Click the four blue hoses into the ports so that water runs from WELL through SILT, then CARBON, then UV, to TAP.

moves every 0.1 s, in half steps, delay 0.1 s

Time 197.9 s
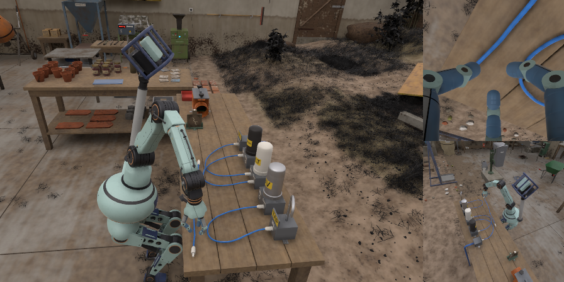C529 R496730470506600495598495521037t500474647i523513646m477514647e456625542

R490516464500524500500
R494508478500522500500
R498504490498514500500
R500502496498506500500
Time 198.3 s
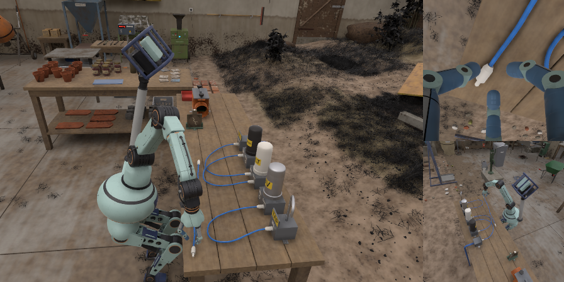C529 R493732463505600495600495503037t500474647i523513646m477514647e457629535

hold
hold
R502510502
R506522504
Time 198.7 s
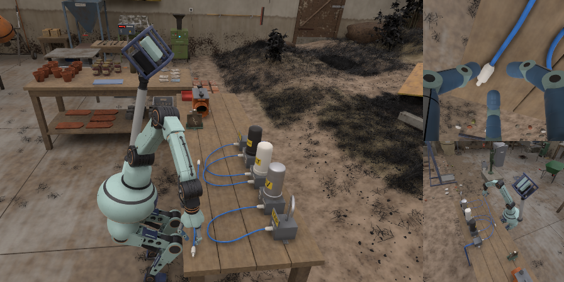C529 R494733462505600494600495502037t500474647i523513646m477514647e458629535

R508528504
R506530504500498500500
R504528504
R502528504t500505500i496498500m504497500
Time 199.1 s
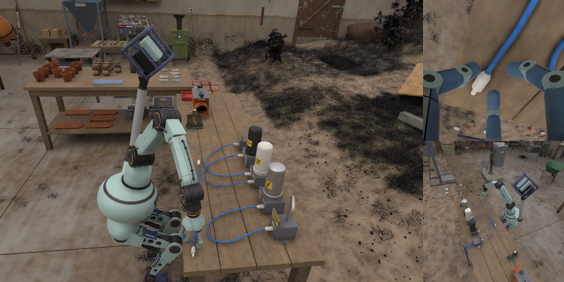C529 R495739463505600494600495503037t500474647i523513646m477514647e459631533

R502524500
R500520500500498500500t500505500i496498500m504497500
R500510500t500505500i496498500m505498500
R500504500t500505500i496498500m505498500
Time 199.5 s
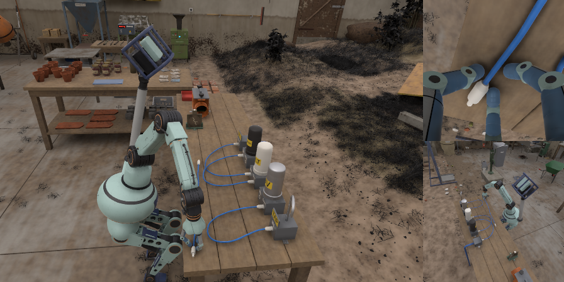C529 R495743463505600494600495504027t500479646i519511646m481511647e461632532

Ri496498500m505498500
Rt500505500i496498500m505497500
Rt500504500i496498500m504497500
R502506500t500504500i496498500m505497500
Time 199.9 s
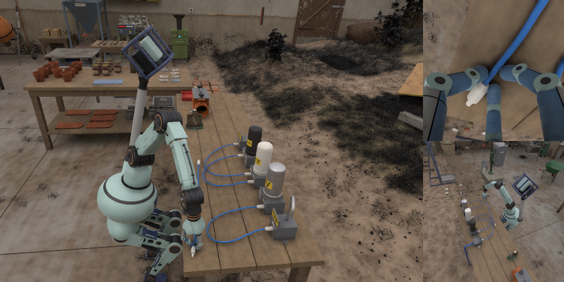C529 R495743463505600494600495504017t500484646i514509647m486509647e461633532

Rt500505500i496497500m505497499
Ri495497500m505496499
Rt500506500m505496500
Rt500502499i494496499
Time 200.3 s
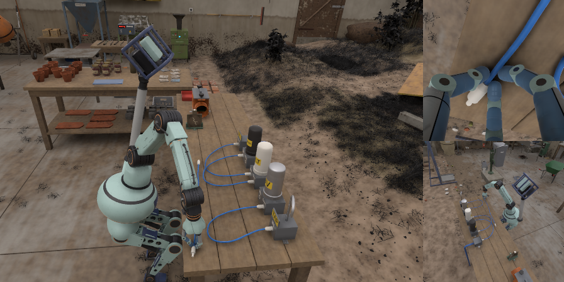C529 R495743464505600494600495504011t500486648i513507648m491507647e461632532

R500510500i493496499m505495499
Ri492495498m506494498
Rm506494499
Ri493496499m506495499
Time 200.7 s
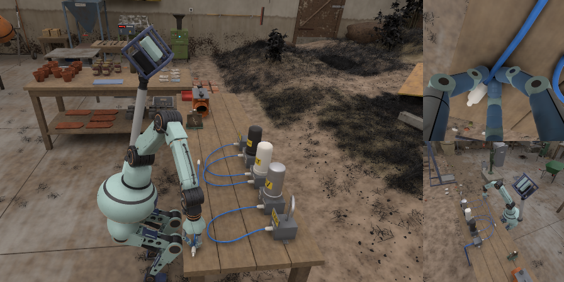C529 R495743464505600494600495504007t500485648i509505648m494505648e461632532

Rt500505498i494496497m505495496
Rt500510496i489493493m511492492
Rt500517492i481489487m519488486
R500500500500490500500t500529482i468481471m532479469
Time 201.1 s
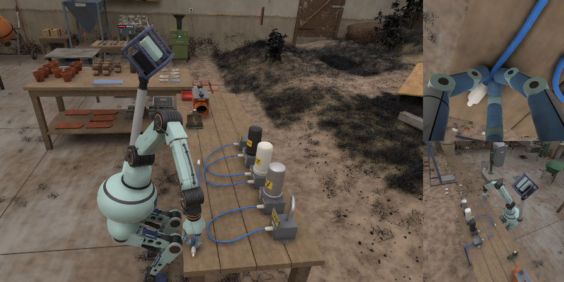C529 R495743464505600494600495504004t500485647i507505647m495505648e461632532

R502490502500480500500t500539469i458475449m542473446
R502468506500470500500t500539469
R502450512498460500500t500534476i462477459m539476456
R510438524498456500500t500529481i467479468m534479466
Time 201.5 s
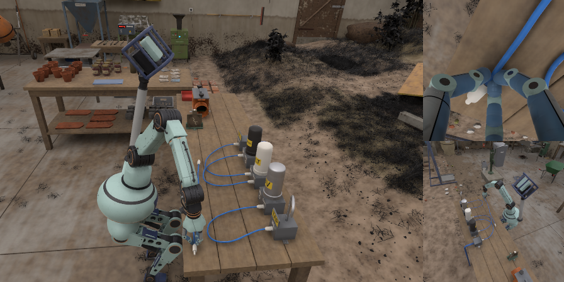C529 R495739465506600495598495522001t500488646i505505647m496504647e460631533

R526436540500456500500t500523486i473483477m528482475
R549452564500456500500t500521488i475484480m526483478
R567472585498456500500
R575490593498456500500
